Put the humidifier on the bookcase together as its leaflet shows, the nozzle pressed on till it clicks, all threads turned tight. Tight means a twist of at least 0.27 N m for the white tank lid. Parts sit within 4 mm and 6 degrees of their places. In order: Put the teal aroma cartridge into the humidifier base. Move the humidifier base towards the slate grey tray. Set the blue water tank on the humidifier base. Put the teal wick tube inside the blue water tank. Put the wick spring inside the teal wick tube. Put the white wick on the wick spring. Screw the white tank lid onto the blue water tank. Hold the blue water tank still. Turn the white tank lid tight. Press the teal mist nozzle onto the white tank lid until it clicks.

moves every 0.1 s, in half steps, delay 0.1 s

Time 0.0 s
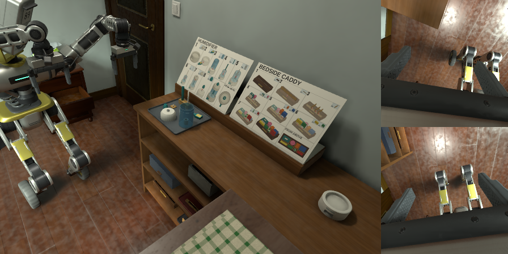C538 R371624462500600500433500426110e303583442 L425635536500600500433500426110e387596596

hold
R500496500 L500496500
R500486500e500486500 L500486500e500486500
R500474500e500472500 L500474500e500472500
R500462500e500462500 L500462500e500462500
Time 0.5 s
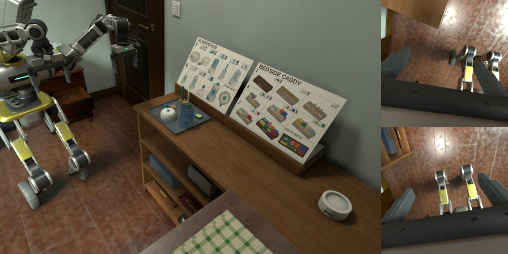C538 R371622462500600500433500426110e303582442 L425633536500600500433500426110e387595595

R500452500e501458503 L500452500e499456497
R500448500e501458503 L500448500e499454497
R500456500e500458500 L500456500e500458500
R500458500e500458500 L500458500e500458500
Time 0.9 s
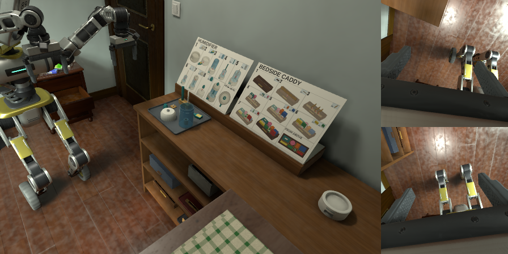C538 R371611462500600500433500426110e303573443 L425623536500600500433500426110e387586595

R500458500e500458500 L500460500e500458500
R500460500e500458500 L500460500e500458500
R500462500e500458500 L500460500e500460500
R500462500e500460500 L500462500e500460500
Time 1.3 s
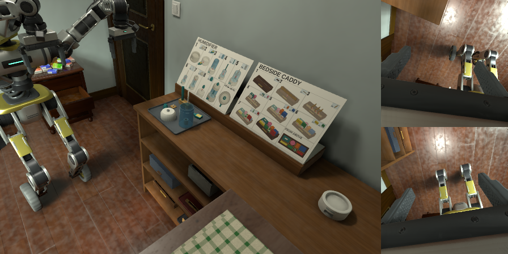C538 R371602462500600500433500426110e303564443 L425613536500600500433500426110e387576595

R500460500e500460500 L500460500e500460500
R500460500e500460500 L500460500e500460500
R500460500e500460500 L500460500e500460500
R500462500e500460500 L500462500e500460500
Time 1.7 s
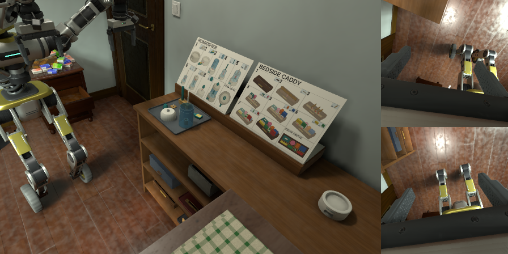C538 R371593462500600500433500426110e303555443 L425605536500600500433500426110e387567595

R500466500e499462497 L500468500e502464501
R500478500e498468495 L500478500e502472504
Re500484496
R500498500
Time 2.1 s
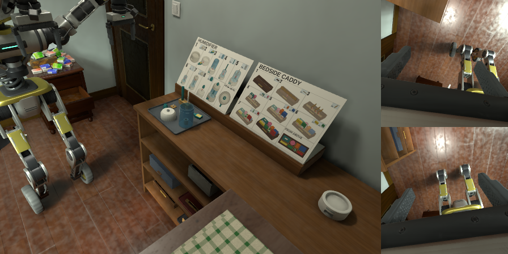C538 R371587462500600500433500426110e303547442 L425598536500600500433500426110e387560595

hold
hold
hold
R500500500
B503500500
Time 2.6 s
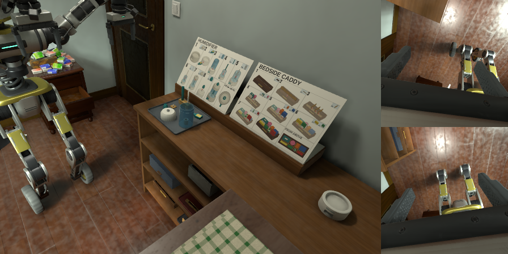C538 R371587462500600500433500426110e303546442 L425599536500600500433500426110e387559596

B509500500
B516500500
B522500500
B527500500
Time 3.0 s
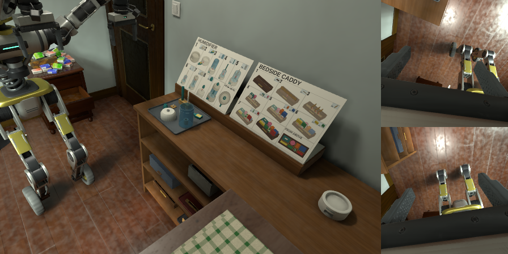C538 R374587459500600500433500426110e305546440 L429598533500600500433500426110e390559593

B533500500
B539500500
B544500500
B549500500
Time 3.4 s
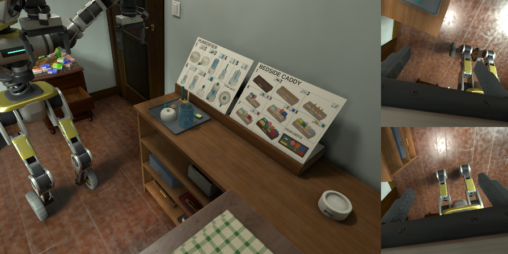C538 R386587449500600500433500426110e316546430 L440598523500600500433500426110e400559584

B553500500
B557500500
B561500500
B564500500
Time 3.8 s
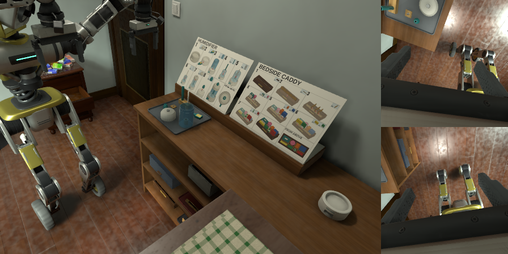C538 R406587430500600500433500426110e338546410 L461598504500600500433500426110e423559563

B567500500
B569500500
B570500500
B571500500
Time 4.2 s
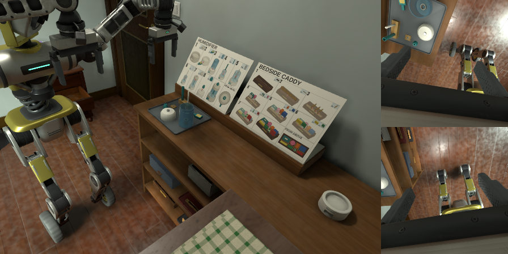C538 R426587412500600500433500426110e355546395 L481599486500600500433500426110e440559548

B572500500
B572500501
B571500501
B570500500
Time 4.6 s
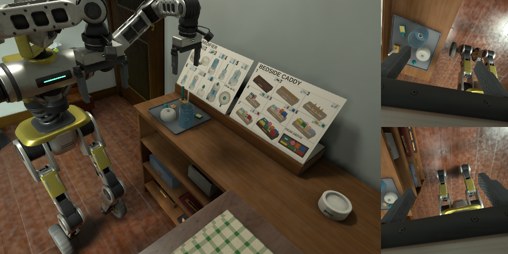C538 R450587391500600500433500426110e379546373 L504599465500600500433500426110e463559527

B568500500
B566500500
B563500500
B560500500
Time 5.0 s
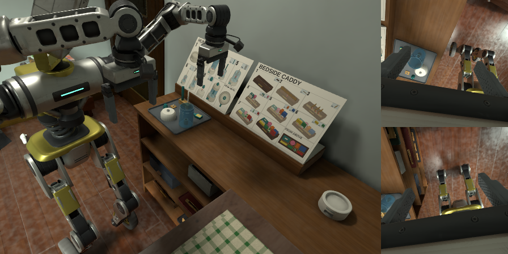C538 R472587371500600500433500426110e402546353 L527599445500600500433500426110e486559507

B556500500
B552500500
B548500500
B543500500
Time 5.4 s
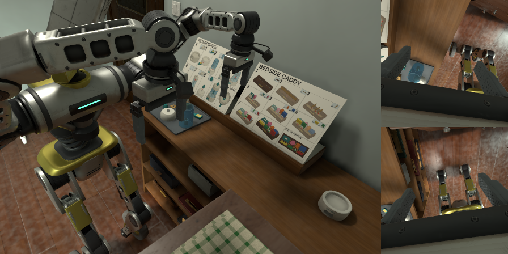C538 R490587354500600500433500426110e420546336 L545599428500600500433500426110e505559490

B537500500
B531500500
B526500500
B520500500
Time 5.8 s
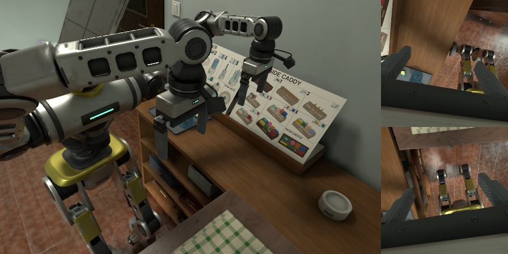C538 R503587343500600500433500426110e435546323 L557599417500600500433500426110e519559477

B514500500
B507500500
B502500501
B500500507
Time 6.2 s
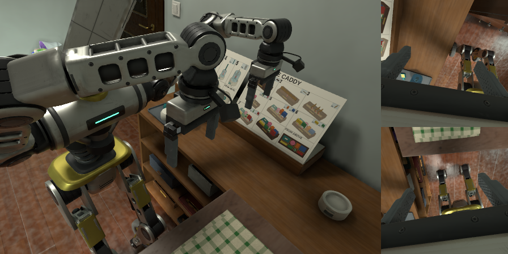C538 R506587340500600500433500426110e438546320 L560599414500600500433500426110e522559474

B501500515
B502500523
R502500501 B503500530
L499500502 B503500538
